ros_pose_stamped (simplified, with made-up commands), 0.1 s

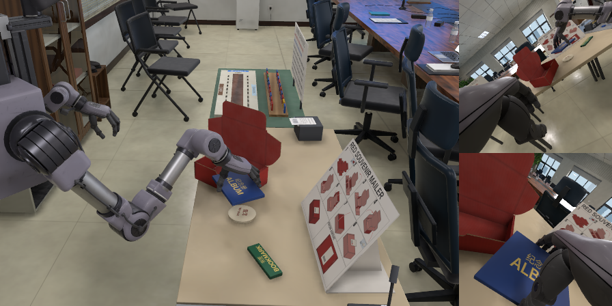R 585 -310 906, 6 4 -100, 92 -39 4, 96, tips 15 -16 121, 27 111 122, 5 111 122, -16 110 120, -40 102 103. L 462 242 950, 17 -19 -97, -69 68 -26, 32, tips 15 -23 125, 23 -70 125, 5 -70 125, -13 -71 122, -33 -71 109. Base. Camera -313 -1092 1664, 65 59 -47, 68 -74 1
right_pose: {position: {x: 0.5846, y: -0.3104, z: 0.9065}, orientation: {x: -0.832, y: -0.553, z: -0.038, w: 0.002}}
right_gripper: {position: 0.0960}
right_thumb: {thumb_x: 0.0151, thumb_y: -0.0159, thumb_z: 0.1209}
right_index: {index_x: 0.0265, index_y: 0.1107, index_z: 0.1216}
right_middle: {middle_x: 0.0050, middle_y: 0.1114, middle_z: 0.1222}
right_ring: {ring_x: -0.0165, ring_y: 0.1099, ring_z: 0.1204}
right_little: {little_x: -0.0397, little_y: 0.1017, little_z: 0.1033}
left_pose: {position: {x: 0.4622, y: 0.2424, z: 0.9497}, orientation: {x: -0.380, y: 0.916, z: -0.122, w: 0.044}}
left_gripper: {position: 0.0318}
left_thumb: {thumb_x: 0.0151, thumb_y: -0.0235, thumb_z: 0.1246}
left_index: {index_x: 0.0226, index_y: -0.0704, index_z: 0.1252}
left_middle: {middle_x: 0.0050, middle_y: -0.0702, middle_z: 0.1254}
left_ring: {ring_x: -0.0129, ring_y: -0.0708, ring_z: 0.1219}
left_little: {little_x: -0.0332, little_y: -0.0713, little_z: 0.1093}
base: {forward: 0.0000, left: 0.0000, turn_left: 0.000}

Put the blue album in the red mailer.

right_pose: {position: {x: 0.6250, y: -0.2752, z: 0.9135}, orientation: {x: -0.802, y: -0.596, z: -0.050, w: -0.009}}
right_thumb: {thumb_x: 0.0147, thumb_y: -0.0078, thumb_z: 0.1228}
right_index: {index_x: 0.0255, index_y: 0.1008, index_z: 0.1248}
right_middle: {middle_x: 0.0050, middle_y: 0.1103, middle_z: 0.1225}
right_ring: {ring_x: -0.0165, ring_y: 0.1042, ring_z: 0.1222}
right_little: {little_x: -0.0399, little_y: 0.1019, little_z: 0.1036}
left_pose: {position: {x: 0.4622, y: 0.2421, z: 0.9497}, orientation: {x: -0.380, y: 0.916, z: -0.123, w: 0.044}}
left_gripper: {position: 0.0322}
left_thumb: {thumb_x: 0.0152, thumb_y: -0.0233, thumb_z: 0.1248}
left_index: {index_x: 0.0225, index_y: -0.0700, index_z: 0.1257}
left_middle: {middle_x: 0.0050, middle_y: -0.0699, middle_z: 0.1250}
left_ring: {ring_x: -0.0131, ring_y: -0.0709, ring_z: 0.1220}
left_little: {little_x: -0.0334, little_y: -0.0716, little_z: 0.1093}
base: {forward: 0.0002, left: -0.0001, turn_left: 0.000}
